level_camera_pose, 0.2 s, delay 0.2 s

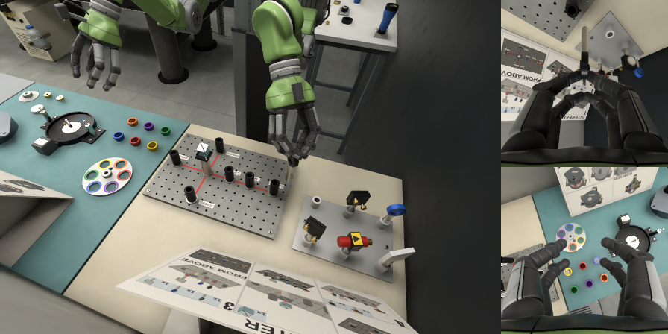R -386 344 541, -39 79 -48, -77 0 64, 50, tips 18 -33 147, 18 33 147, -18 33 147, -18 -33 147. L 104 383 340, 20 76 -61, 95 0 32, 4, tips 18 9 146, 18 -11 146, -18 -5 145, -18 5 145. Base. Camera 586, 1 79 62, 100 -1 0
R403586385461579452423500564050t500500500i500500500m500500500r500500500 L526596335520576439595500532004t500500500i500500500m500500500r500500500 B500500500

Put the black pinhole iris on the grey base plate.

R403586385461579452423500564051 L507592340488576437598500482000t500484492i500523488m500520489r500481489
